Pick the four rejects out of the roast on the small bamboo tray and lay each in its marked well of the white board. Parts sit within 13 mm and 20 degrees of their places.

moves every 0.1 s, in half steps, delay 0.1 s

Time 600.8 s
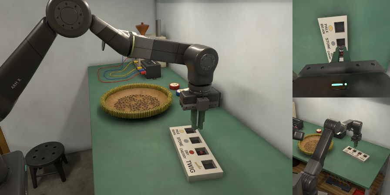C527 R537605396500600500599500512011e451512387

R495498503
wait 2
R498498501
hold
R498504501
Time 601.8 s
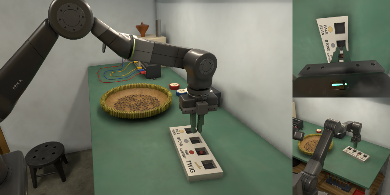C527 R537610396500600500599500512011e452514388

R497540499
R497530499500500500500
R497520499
R498512501
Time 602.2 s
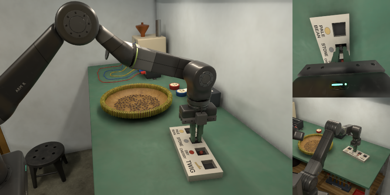C527 R537619396500600500599500511011e455518389

R498506501
R498500501500500500503
hold
hold
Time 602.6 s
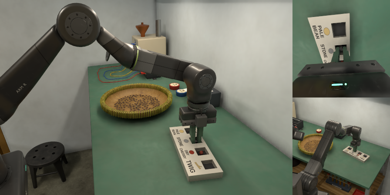C527 R537620396500600500599500511014e455518389

hold
hold
hold
R498498497
R499500494500500500497
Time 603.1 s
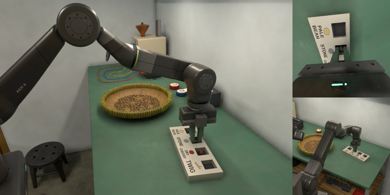C527 R537620396500600500599500511014e455518389

hold
hold
hold
R498498501500500500497
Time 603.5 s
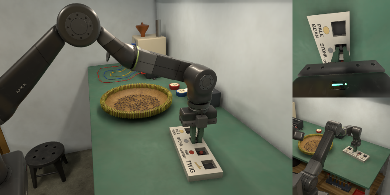C527 R537620396500600500599500511011e455518388

hold
hold
hold
hold
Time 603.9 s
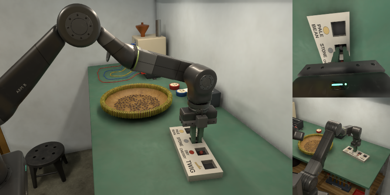C527 R537620396500600500599500511011e455519388

hold
hold
R497492499
R497486499
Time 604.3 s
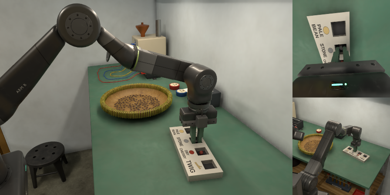C527 R537620396500600500599500511011e455519388

R497478499
R498474501
R498476501
R496482500
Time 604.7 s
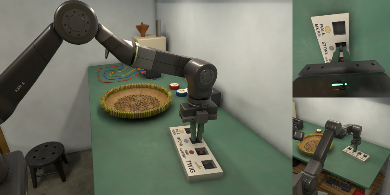C527 R537615396500600500599500511011e454516388

hold
hold
hold
hold
R490498499502500499500
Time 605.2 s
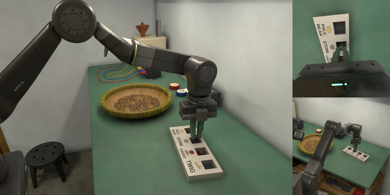C527 R537614396500600500599500511011e453516388

R477498497
R465498495
R459498493
R462502494
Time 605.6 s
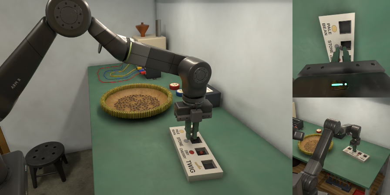C527 R531614395500600501599500511011e451512387

R470508496
R484512500
R496508500
R497504499
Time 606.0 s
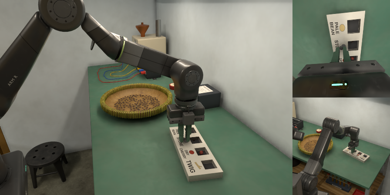C527 R527617394500600501599500511011e448509387

R497502499499500498503
hold
R498496501
R498492501
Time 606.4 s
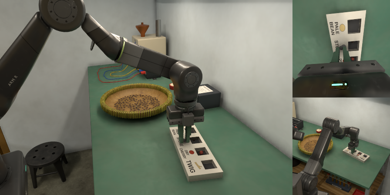C527 R526617394501600500599499511013e448509387

R500486500
R506480503
R516478507
R531486514
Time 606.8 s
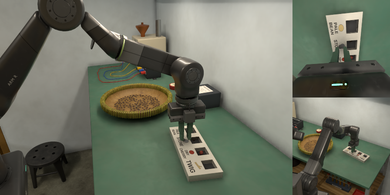C527 R528614395501600500599499511014e447508387

R543494519
R537500516
R522498510
hold
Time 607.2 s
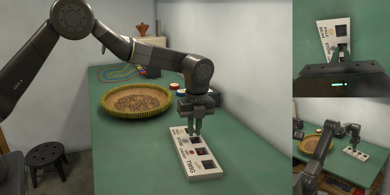C527 R536613398500600500599500511014e452515389

R500498500
hold
hold
R498510501
R498520501
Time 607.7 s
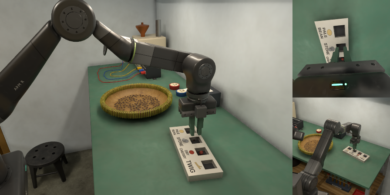C527 R537614398501600500599499511014e453516389

R497528502501500502500
R497528502
R498522501
R497514499
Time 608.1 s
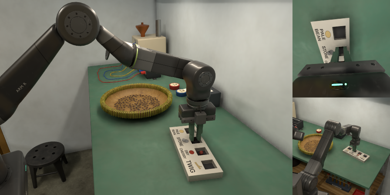C527 R537619399500600501599500511014e454518389

hold
hold
R498498501500498500497
R498498501498498501496
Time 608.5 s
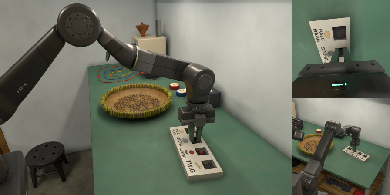C527 R536621398500600501599500512014e455519390

hold
hold
R498498501502502499497
hold
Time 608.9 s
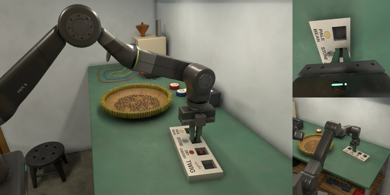C527 R537621399499600500599501512003e455519390

R497498499500500500497
hold
hold
hold
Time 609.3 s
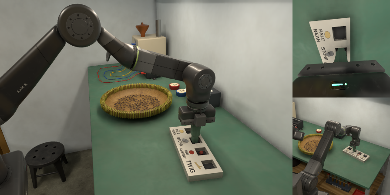C527 R536621399499600500599501512000e455519390

hold
hold
hold
hold
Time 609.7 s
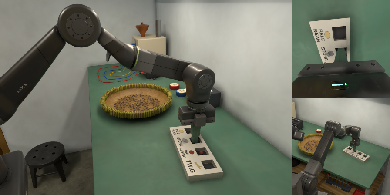C527 R536621399499600500599501512000e455519390

hold
hold
hold
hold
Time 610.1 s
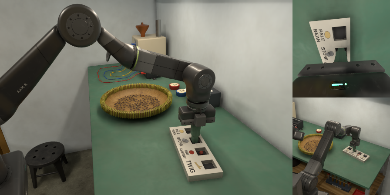C527 R536621399499600500599501512000e455519390

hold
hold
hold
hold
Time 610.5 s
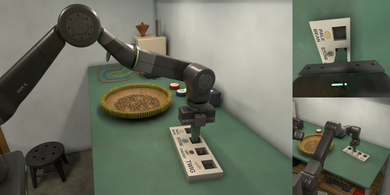C527 R536621399499600500599501512000e455519390

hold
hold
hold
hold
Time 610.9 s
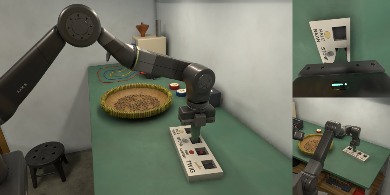C527 R536621399499600500599501512000e455519390

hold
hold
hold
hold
